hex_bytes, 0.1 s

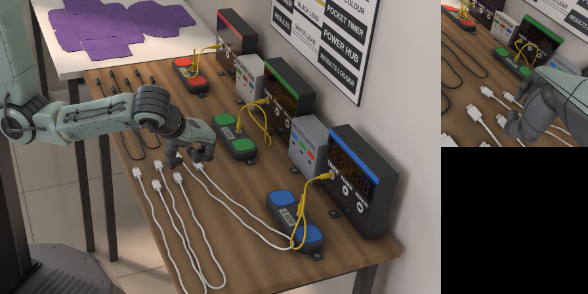R -45 882 1194, -8 99 12, 80 -1 60, 12, tips 22 34 129, 23 79 131, 8 52 90, -13 48 79. Base. Camera 1702, 2 57 82, 100 -4 0

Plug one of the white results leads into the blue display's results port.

8607CD8227E9883853E42800800800800800800800800800800800800800800800
